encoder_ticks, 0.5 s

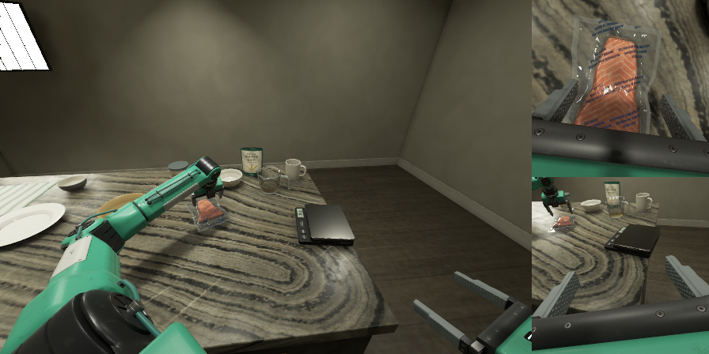R joints 20 20 -15 130 -118 66 -22, 520 -53 205, 46 86 -23, 89 -45 11, 110. L joints 21 68 -10 86 44 -91 -112, 541 725 68, 15 41 -90, 94 -34 0, 104. Torso joints 685. Camera 125 59 589, 68 55 -48, 63 -78 0
2279,2280,1872,3532,710,2795,1795,110,2283,2827,1939,3031,2553,1015,774,104,685

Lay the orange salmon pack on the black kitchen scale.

2279,2280,1872,3531,709,2795,1795,110,2238,2807,1930,2999,2533,1077,795,110,685
